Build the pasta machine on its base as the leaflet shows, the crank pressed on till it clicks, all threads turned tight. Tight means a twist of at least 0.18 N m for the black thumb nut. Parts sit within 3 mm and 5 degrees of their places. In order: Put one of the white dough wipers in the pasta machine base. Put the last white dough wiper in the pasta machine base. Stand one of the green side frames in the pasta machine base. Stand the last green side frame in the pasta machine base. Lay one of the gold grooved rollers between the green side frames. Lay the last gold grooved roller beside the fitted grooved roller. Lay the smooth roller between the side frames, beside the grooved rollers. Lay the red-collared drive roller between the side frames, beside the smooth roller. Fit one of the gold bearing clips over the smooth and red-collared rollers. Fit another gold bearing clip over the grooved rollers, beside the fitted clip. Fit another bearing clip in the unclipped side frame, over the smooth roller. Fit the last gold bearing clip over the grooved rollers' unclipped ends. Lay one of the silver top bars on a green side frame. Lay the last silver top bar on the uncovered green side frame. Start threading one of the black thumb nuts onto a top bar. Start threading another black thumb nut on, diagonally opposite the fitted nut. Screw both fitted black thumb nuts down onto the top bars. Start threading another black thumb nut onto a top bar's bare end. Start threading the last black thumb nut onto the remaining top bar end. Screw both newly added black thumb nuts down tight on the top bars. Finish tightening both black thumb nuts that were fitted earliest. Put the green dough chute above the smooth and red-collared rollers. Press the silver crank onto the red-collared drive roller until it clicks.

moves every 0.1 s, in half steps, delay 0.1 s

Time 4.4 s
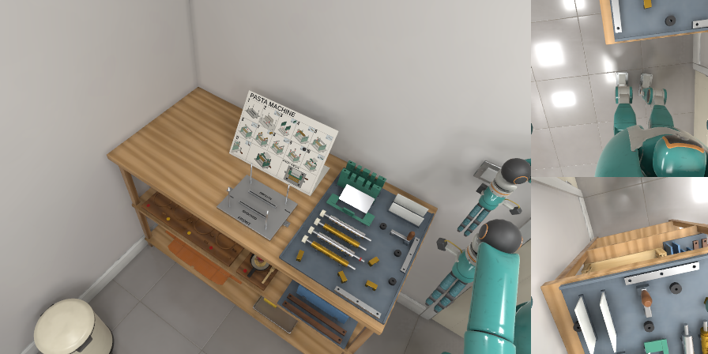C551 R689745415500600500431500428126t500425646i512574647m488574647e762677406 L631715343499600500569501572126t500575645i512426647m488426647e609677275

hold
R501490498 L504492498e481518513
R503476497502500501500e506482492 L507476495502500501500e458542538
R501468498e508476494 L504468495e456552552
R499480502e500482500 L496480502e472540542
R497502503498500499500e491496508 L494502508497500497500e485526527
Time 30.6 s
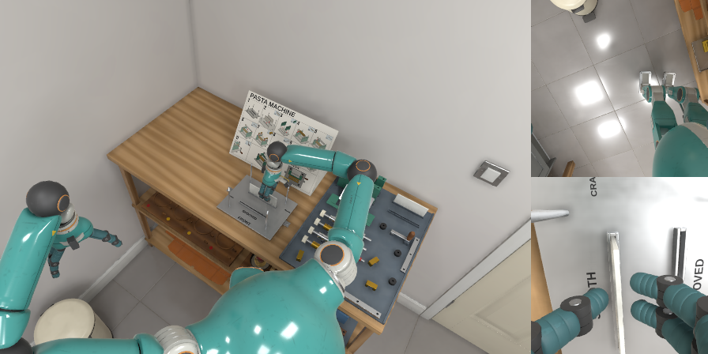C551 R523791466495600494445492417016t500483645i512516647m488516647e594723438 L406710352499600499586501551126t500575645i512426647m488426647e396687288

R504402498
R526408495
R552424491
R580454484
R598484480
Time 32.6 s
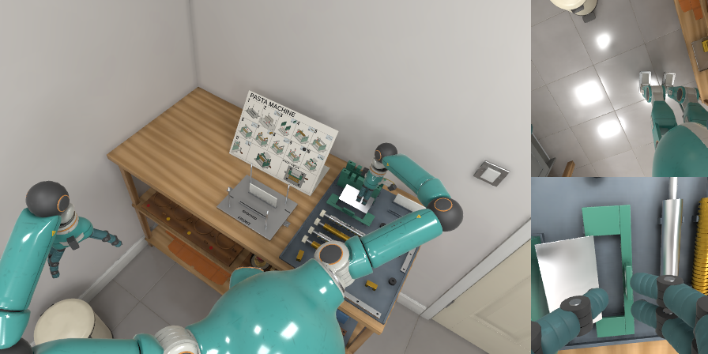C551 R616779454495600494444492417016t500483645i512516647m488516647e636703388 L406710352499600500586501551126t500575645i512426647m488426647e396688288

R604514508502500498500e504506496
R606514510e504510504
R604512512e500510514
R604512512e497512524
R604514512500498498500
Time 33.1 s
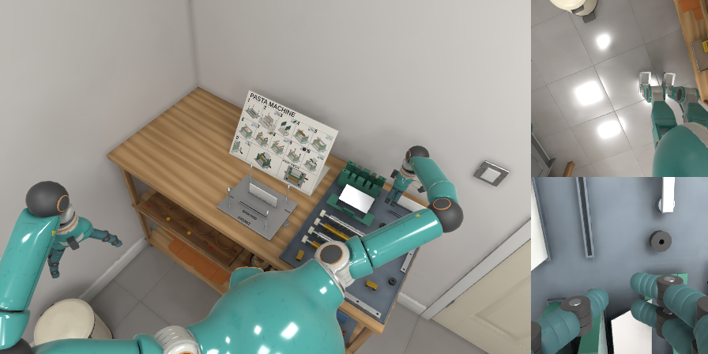C551 R644782457495600495444493417016t500483645i512516647m488516647e636704388 L406710352499600500586501551126t500575645i512426647m488426647e396687287

R604514512
R604514512
R592514510
R574510510
R544504507
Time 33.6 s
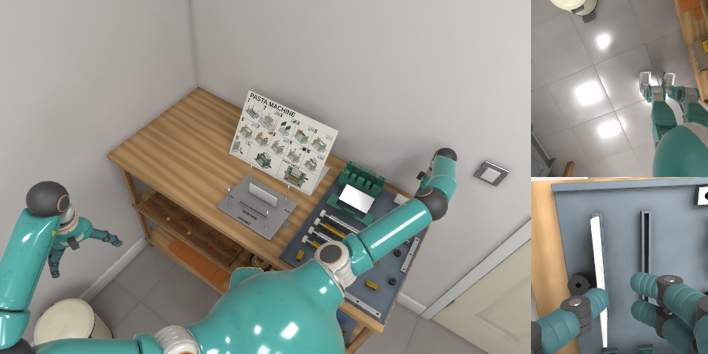C551 R670786460496600494445493417016t500483645i512516647m488516647e633710401 L406710352499600500586501551126t500575645i512426647m488426647e396688288

hold
hold
R500498500
R500502500
R500524502
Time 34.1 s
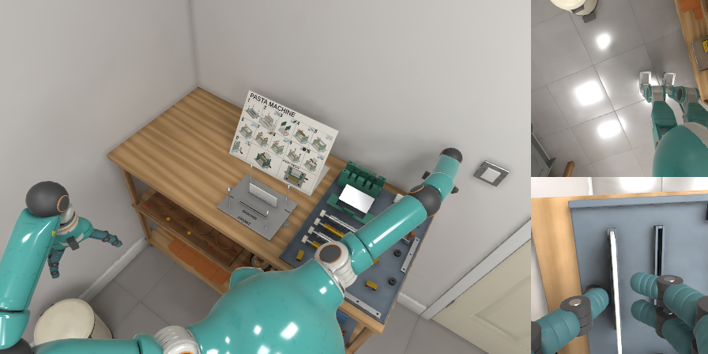C551 R674786460496600495445494417016t500483645i512516647m488516647e631713406 L406710352499600500586501551126t500575645i512426647m488426647e396688288

R502544502
R502550500
R502542500
R500524500
hold
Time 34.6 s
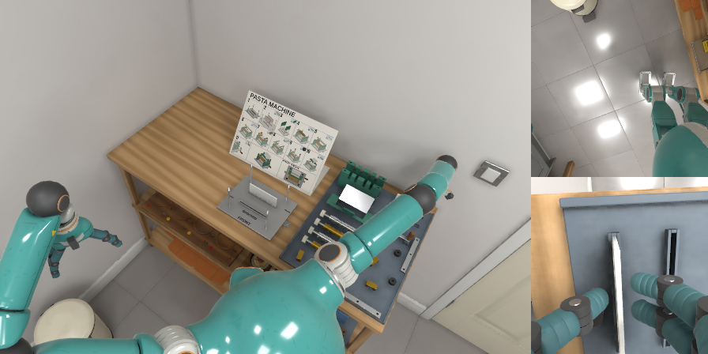C551 R674797460496600495445493417016t500483645i512516647m488516647e629717409 L406710352499600499586501551126t500575645i512426647m488426647e396688288

hold
Rt500504500i500496500m500496500
Rt500505500i500495500m500495500
Ri500495500m500495500
Rt500505500i500495500m500495500
Rt500505500i500495500m500495500
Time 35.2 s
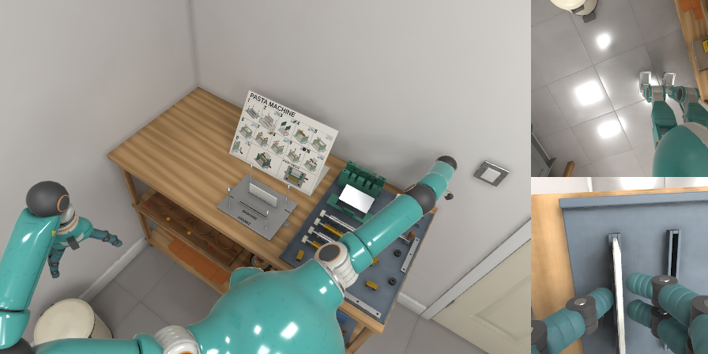C551 R674797460496600495445494417007t500488645i512511647m488511647e629717409 L406710352499600499586501551126t500575645i512426647m488426647e396688288

Ri500495500m500494500
R500496500t500499500i500495500m500495500
R500470500t500504498i500497498m500496498
R498440498t500510495i500494496m500494496
R488414494t500515493i500492496m500492495
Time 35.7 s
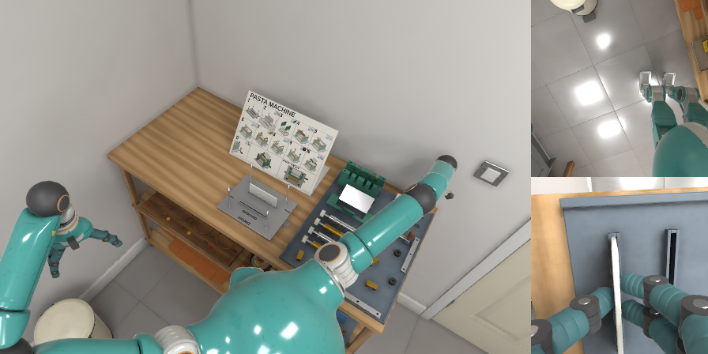C551 R674792460496600495445494417001t500489646i512507647m488507647e630714407 L406710352499600499586501551126t500575645i512426647m488426647e396688288

R474404491
R454412483m500491496
R431430477t500512495i500491496
R411456472
R401480468
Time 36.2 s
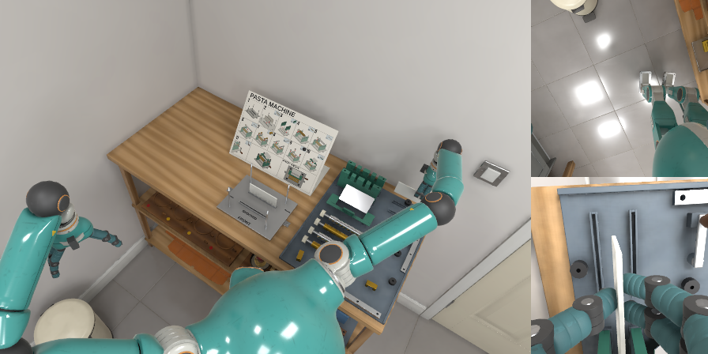C551 R664772457497600495445494417000t500492645i512508646m488508646e635706393 L406710352499600499586501551126t500575645i512426647m488426647e396687288

R397498466
R395506466e507486450
R393508466e505492460
R393508468500500502500e501492470
R393510468e500492480
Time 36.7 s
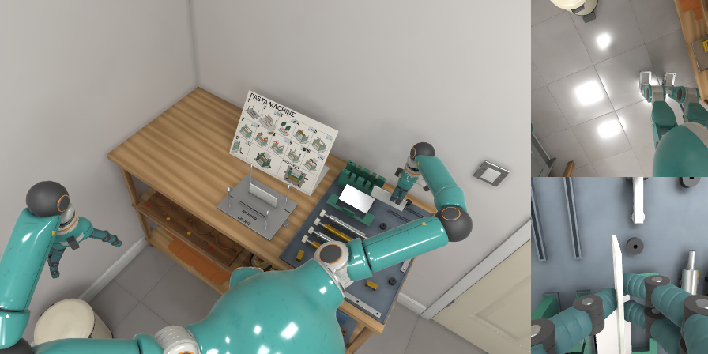C551 R634771448497600495445495417000t500492645i512508646m488508646e637699376 L406710352499600499586501551126t500575645i512426647m488426647e396688288

R393508472e500494492
R394508478e498496506
R392508482e496500518
R392508488e495504530
R392508492e495508542
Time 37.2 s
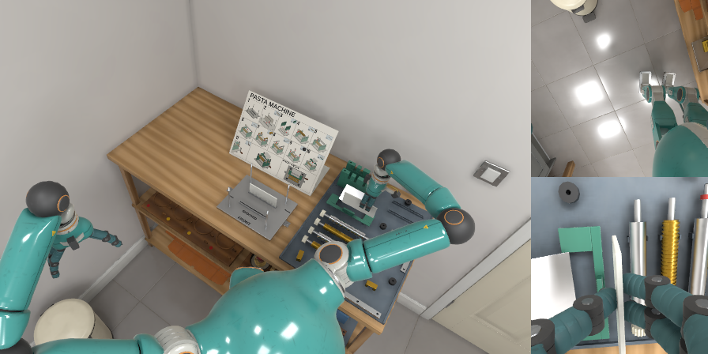C551 R606773441497600495445495417000t500492645i512508646m488508646e636699378 L406710352499600499586501551126t500575645i512426647m488426647e396688288

R390508494e491512556
R390508500e487518568
R392508504
R392506510
R392506514
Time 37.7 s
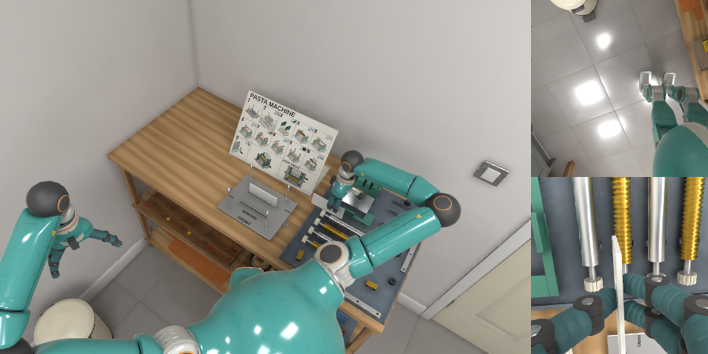C551 R577775441497600495445494417000t500492645i512508646m488508646e632704397 L406710352499600499586501551126t500575645i512426647m488426647e396688288

R392508516
R392508522
R394508524
R393508526
R393506526e416532580
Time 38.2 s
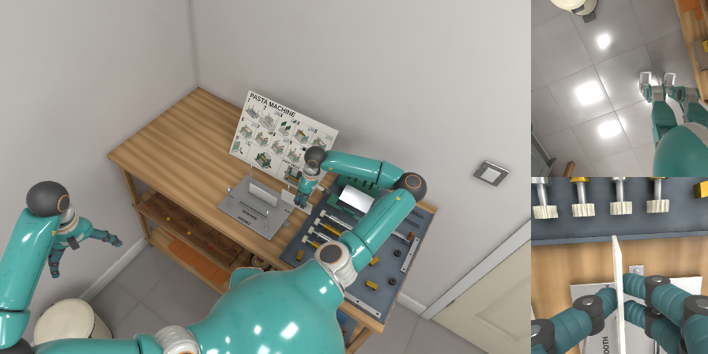C551 R548777446497600495445494417000t500492645i512508646m488508646e616715423 L406710352499600499586501551126t500575645i512426647m488426647e396688288

R394506524
R396508524
R402526524500500502500
R414542522
R446558513
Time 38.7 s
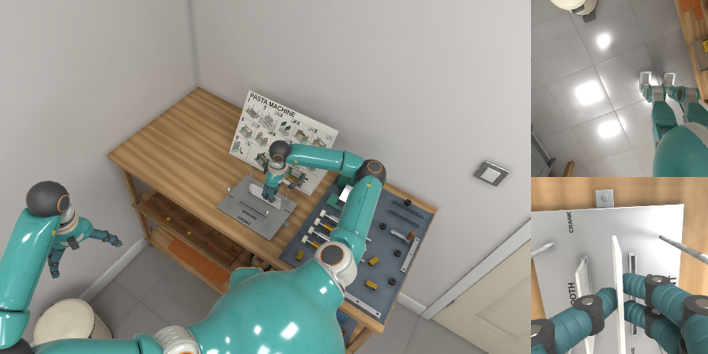C551 R523780453497600495445494417000t500492645i512508646m488508646e597721436 L406710352499600499586501551126t500575645i512426647m488426647e396687288

R482564504
R500544500
hold
R500500500
hold
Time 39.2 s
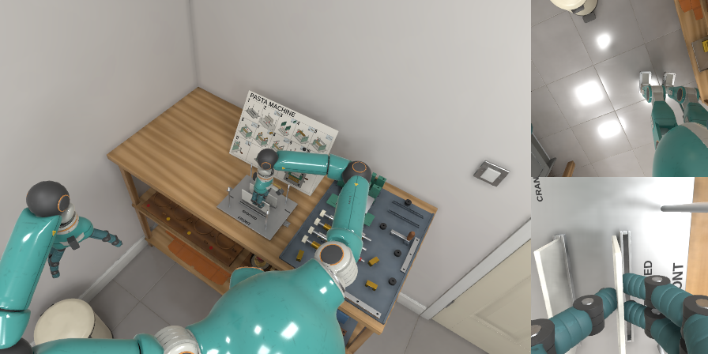C551 R516792454496600495445494417000t500492645i512508646m488508646e590728440 L406710352499600500586501551126t500575645i512426647m488426647e396687287

hold
R494506492500500502500
R490512484500500506500
R492514486
R498512494
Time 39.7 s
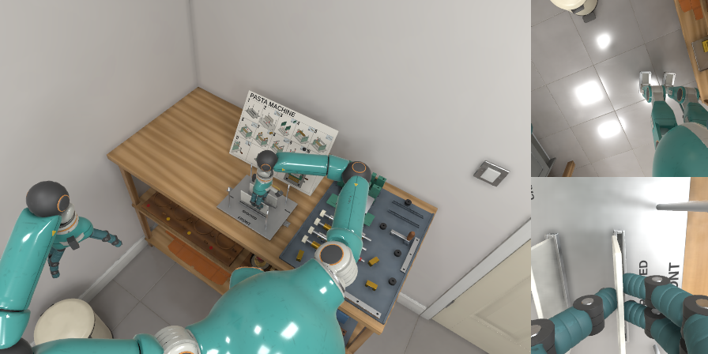C551 R514793453495600495445493417000t500492645i512508646m488508646e590728440 L406710352499600499586501551126t500575645i512426647m488426647e396687287

R498516500
R500518500
hold
R500502500
hold
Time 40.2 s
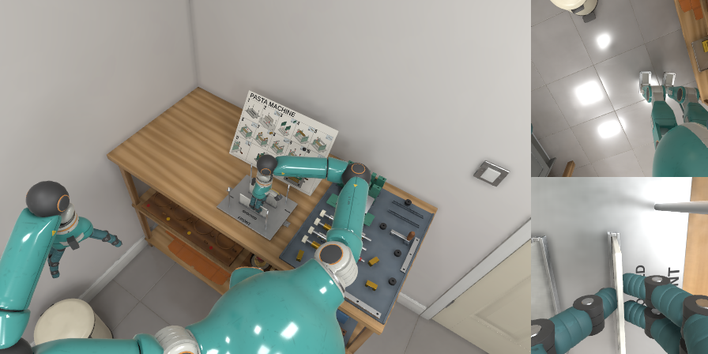C551 R514797452494600495445492417000t500492645i512508646m488508646e590730440 L406710352499600499586501551126t500575645i512426647m488426647e396687287

hold
Rt500509495i500493497m500493497
Rt500503499i500498499m500498499
Rt500499500i500501500m500501500
Rt500498500i500502500m500502500
Rt500497500i500503500m500503500
Rt500496500i500504500m500504500
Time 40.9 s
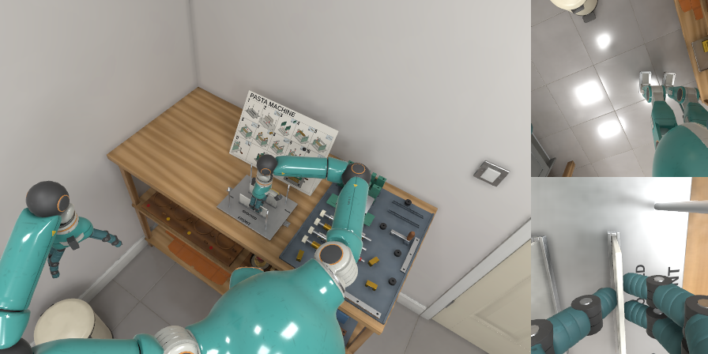C551 R514796452494600495445492417003t500490645i512509647m488509647e590730440 L406710352499600499586501551126t500575645i512426647m488426647e396687287

Rt500488500i500511500m500512500
Ri500511500
Ri500508500
hold
R500496500
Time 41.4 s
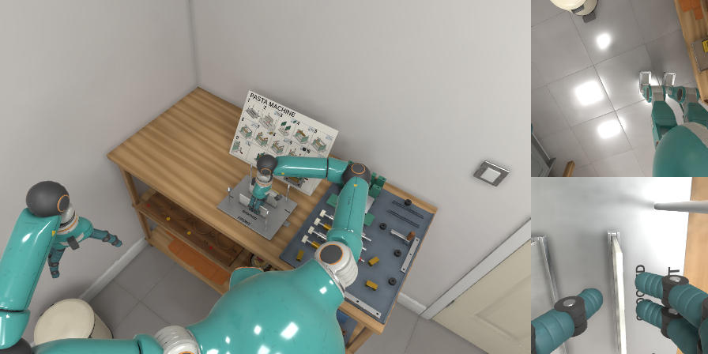C551 R514797452494600495445492417026t500478645i512521647m488521647e590730440 L406710352499600499586501551126t500575645i512426647m488426647e396687287

R500472500
R500442500
R502416500
R510408500e510452492
R542426503500500498500e536456481
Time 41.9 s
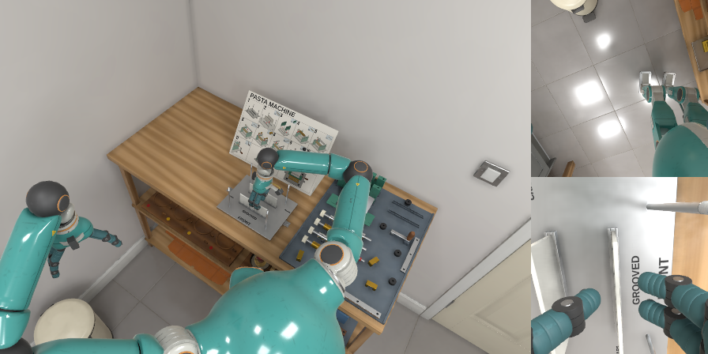C551 R514783452494600495445492417028t500477645i512522647m488522647e592723439 L406710352499600500586501551126t500575645i512426647m488426647e396687288

R578454506
R598482508502500498500
R604496508
R604502508
R604502510500500498500
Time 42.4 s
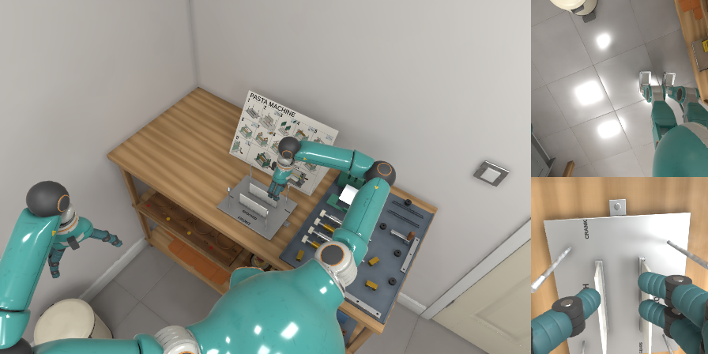C551 R534775453495600496445494417028t500477645i512522647m488522647e607717430 L406710352499600499586501551126t500575645i512426647m488426647e396687288

R602502514502500496500
R604502516
R602502520
R603502526502500498500
R599502530
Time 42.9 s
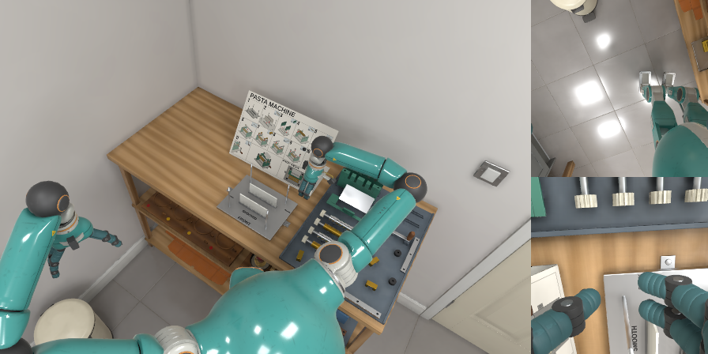C551 R562775457496600497445495417028t500477645i512522647m488522647e624711414 L406710352499600500586501551126t500575645i512426647m488426647e396687288

R597502534502500496500
R597504540
R595504542
R595502546502500498500
R593502548
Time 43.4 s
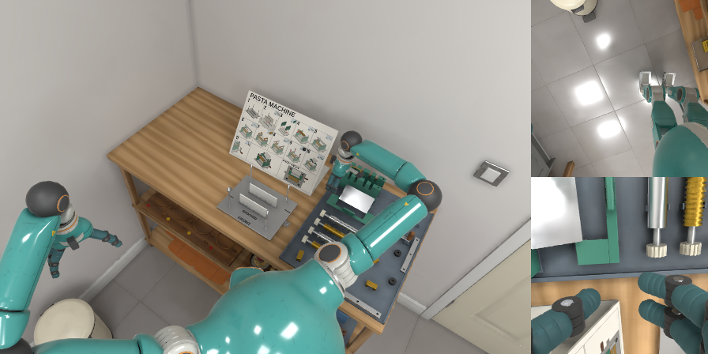C551 R588776467498600498445497417028t500477645i512522647m488522647e629707405 L406710352499600500586501551126t500575645i512426647m488426647e396687288

R591502548502500496500
R589502548
R577502542502500498500
R563502533502500498500
R534500519
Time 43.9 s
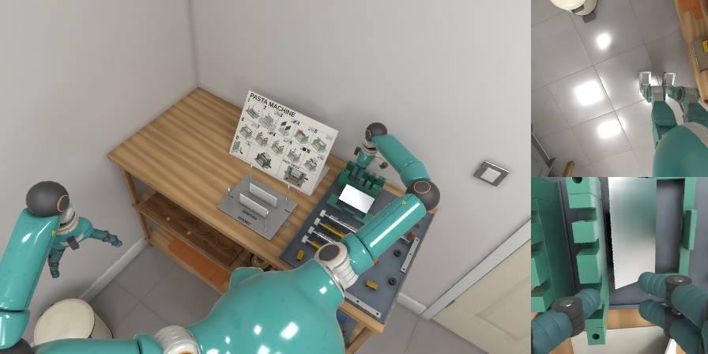C551 R612776479499600499445499417028t500477645i512522647m488522647e628709407 L406710352499600500586501551126t500575645i512426647m488426647e396687287

R510500508
hold
hold
R500518500
R500536500
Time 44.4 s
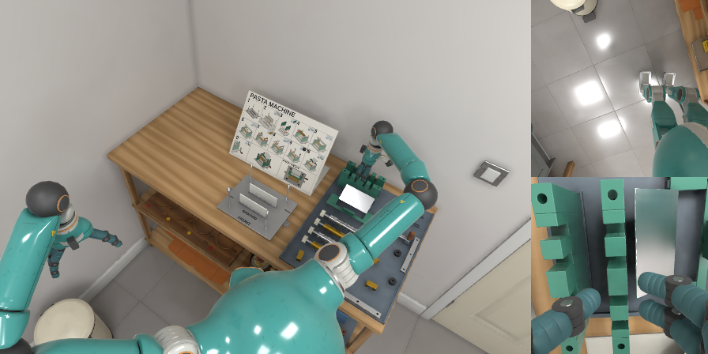C551 R616777482500600500445500417028t500477645i512522647m488522647e628710409 L406710352499600500586501551126t500575645i512426647m488426647e396687287

R500544500500502500500
R500538502
R500534500
R500526500
R500514500
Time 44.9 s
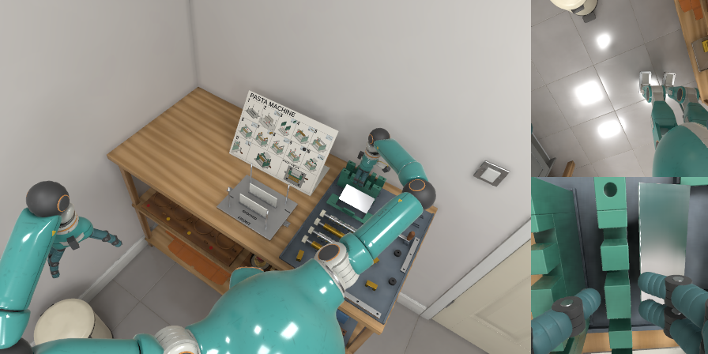C551 R617787482500600500444500417028t500477645i512522647m488522647e627712410 L406710352499600499586501551126t500575645i512426647m488426647e396687288

R500506500
hold
hold
Rt500504500i500496500m500496500
Rt500505500i500495500m500495500
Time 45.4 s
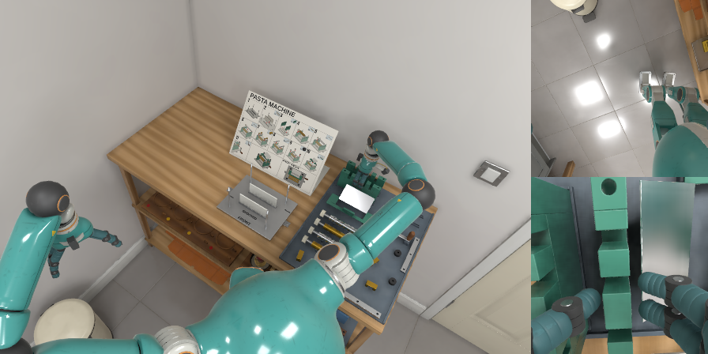C551 R616788482500600500444500417027t500477645i512522647m488522647e627712410 L406710352499600499586501551126t500575645i512426647m488426647e396687288

Ri500495500m500495500
Rt500505500i500495500m500495500
Rt500505500i500495500m500495500
Rt500499500i500495500m500495500
Rt500504499i500497499m500497499
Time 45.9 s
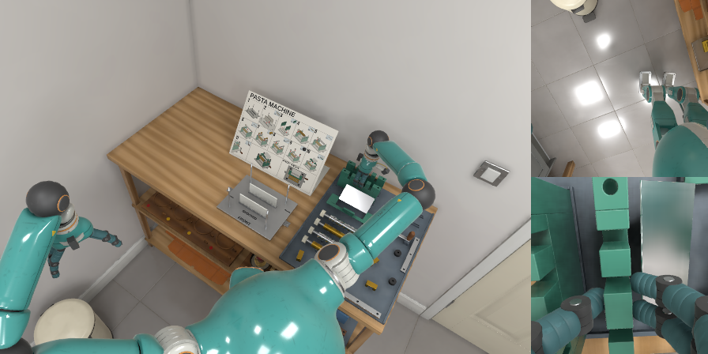C551 R616788482500600500444500417016t500482646i512515647m488515647e627712410 L406710352499600499586501551126t500575645i512426647m488426647e396687288

Rt500512495i500492497m500492497
Rt500521491i500487494m500487494
Rt500522489i500485493m500485493
R500494500t500522490i500484493m500484493
R498468498t500521490
R496438498500496500500
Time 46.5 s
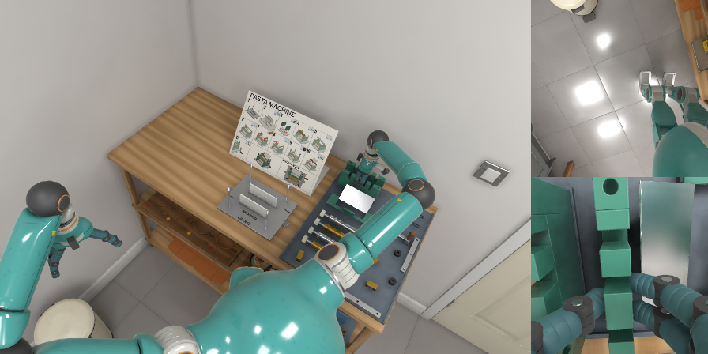C551 R616788482500600500444500417012t500485645i512514646m488514646e627712410 L406710352499600499586501551126t500575645i512426647m488426647e396687288

R484416488500488500500
R469408475500478500500
R449418461500464500500
R433440449500452500500e513484470
R423460444500444500500
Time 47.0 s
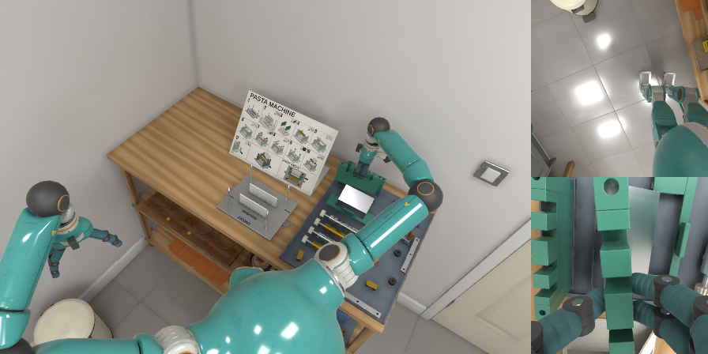C551 R606766474500600500468500405012t500485645i512514646m488514646e630706403 L406710352499600499586501551126t500575645i512426647m488426647e396687287

R419472442500442500500
R413478444498440500500
R409476450498440500500
R405476460500438502500
R403476468500438502500
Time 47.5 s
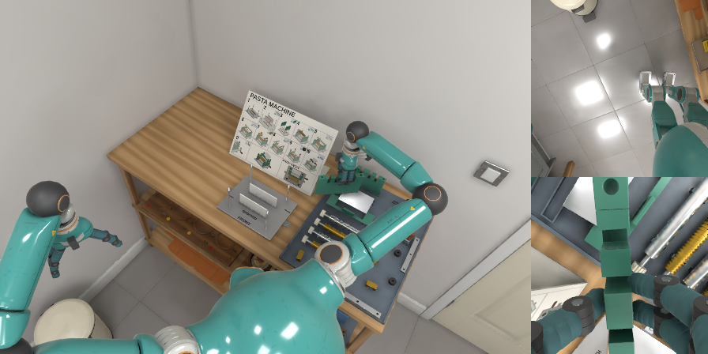C551 R585760461501600500517500401012t500485645i512514646m488514646e630705401 L406710352499600499586501551126t500575645i512426647m488426647e396687288

R399476476498440500500
R398478484498440500500
R398478490500440502500
R398476492500442502500
R410478492500450500500
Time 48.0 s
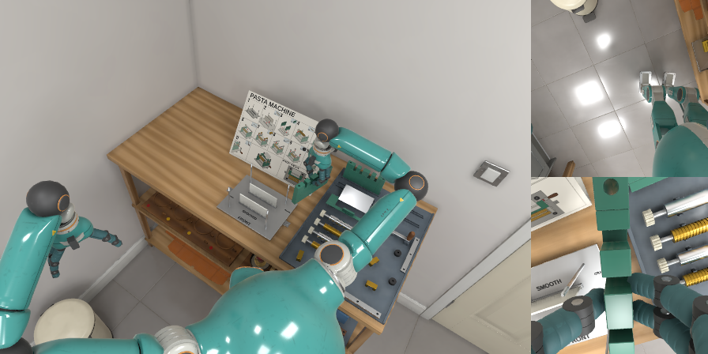C551 R558754457500600500567500426012t500485645i512514646m488514646e622709415 L406710352499600499586501551126t500575645i512426647m488426647e396687288

R428484494500460500500e453504545
R462490497500476500500e470498523
R488494498
hold
hold
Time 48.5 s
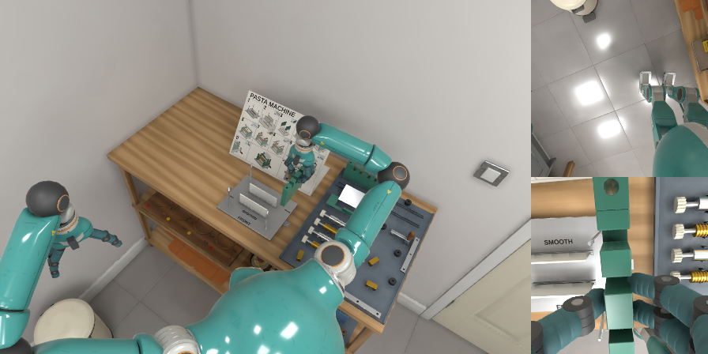C551 R546752455500600500584500445012t500485645i512514646m488514646e612711425 L406710352499600499586501551126t500575645i512426647m488426647e396687288

R474500491
R448502481498502500500
R433502475498502498500
R437502477498502498500
R458508485
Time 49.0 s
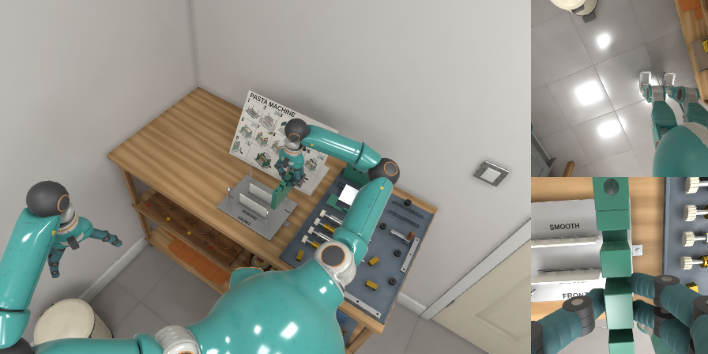C551 R534753451501600499583498444012t500485645i512514646m488514646e603713431 L406710352499600499586501551126t500575645i512426647m488426647e396687288

R482514492
R498518498
R500516500
R500508500
hold
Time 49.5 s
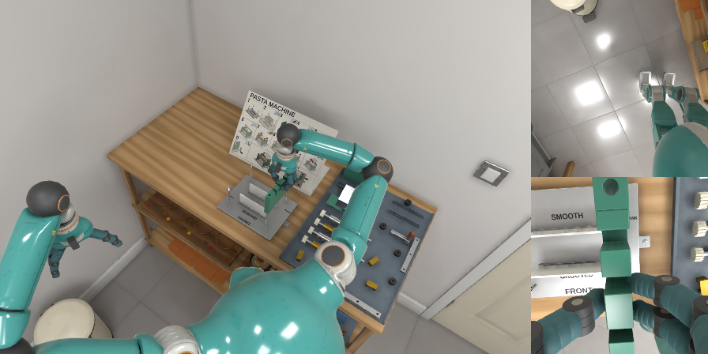C551 R532757450501600498583498444012t500485645i512514646m488514646e602714433 L406710352499600499586501551126t500575645i512426647m488426647e396687288

hold
hold
R500510500
R500520500
R502526500
R502522500
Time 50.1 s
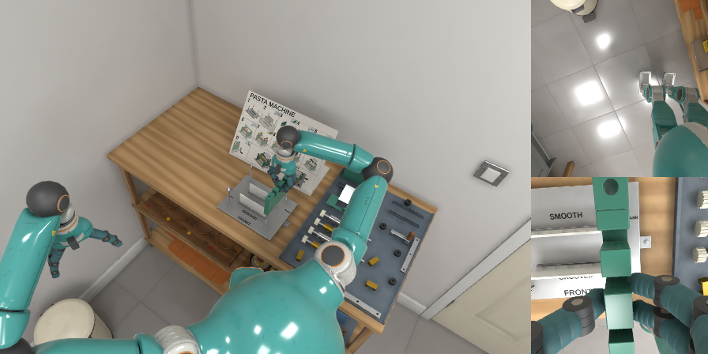C551 R532760450501600498583498444012t500485645i512514646m488514646e602715433 L406710352499600499586501551126t500575645i512426647m488426647e396687288

R500514498
hold
hold
hold
R500518500
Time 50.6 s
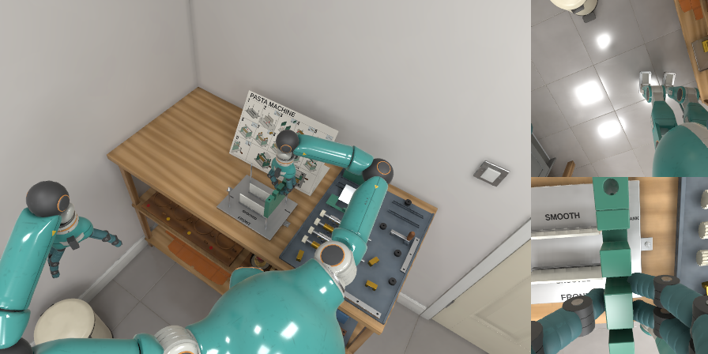C551 R532763450501600498583498444012t500485645i512514646m488514646e603716433 L406710352499600499586501551126t500575645i512426647m488426647e396687288

R500542500
R500558500
R500560498
R500562498
R500558500e500514502
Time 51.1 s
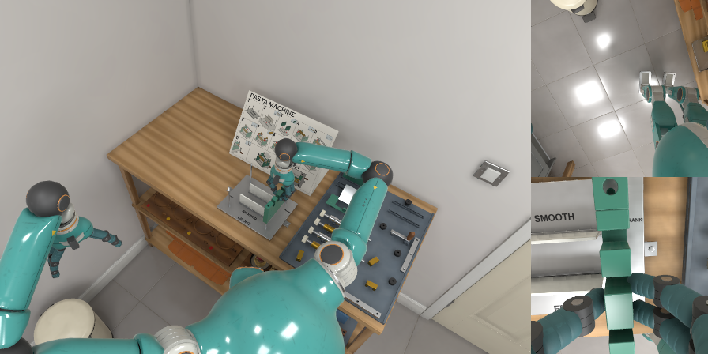C551 R532776450501600498583498444012t500485645i512514646m488514646e604721433 L406710352499600499586501551126t500575645i512426647m488426647e396687288

R500548498
R500536498
R502526500
R502518500
R500508498
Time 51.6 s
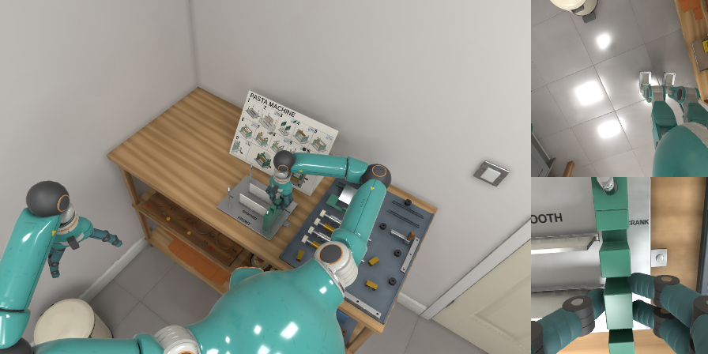C551 R532787450501600498583498444012t500484645i512514646m488514646e604724433 L406710352499600499586501551126t500575645i512426647m488426647e396687288

hold
hold
R502504500500500498500t500516493i500488495m500488495
Rt500505498i500496498m500496498
Rt500499500i500501500m500501500
